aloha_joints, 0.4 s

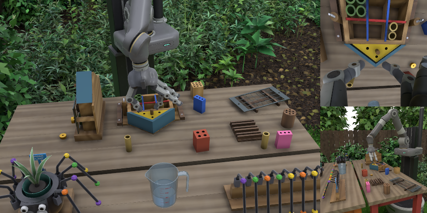R joints 1 27 -25 117 12 49 -125, 501 -161 123, 2 8 -100, 35 93 9, 45, tips 0 -36 176, 30 123 159, 0 33 178, -30 124 157. Torso joints 764. Base. Camera 1534 -568 863, -76 34 -56, 43 90 -4
[0.024, 0.473, -0.440, 2.044, 0.209, 0.846, -2.185, 0.30, 0.000, -0.036, 0.176, 0.030, 0.123, 0.159, 0.000, 0.033, 0.178, -0.030, 0.124, 0.157, 0.764, 0.000, 0.000, 0.000]

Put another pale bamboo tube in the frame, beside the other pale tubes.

[0.143, 0.650, -0.450, 1.778, 0.207, 0.971, -2.290, 0.30, 0.000, -0.035, 0.176, 0.030, 0.125, 0.157, 0.000, 0.033, 0.178, -0.030, 0.125, 0.158, 0.765, 0.000, 0.000, 0.000]
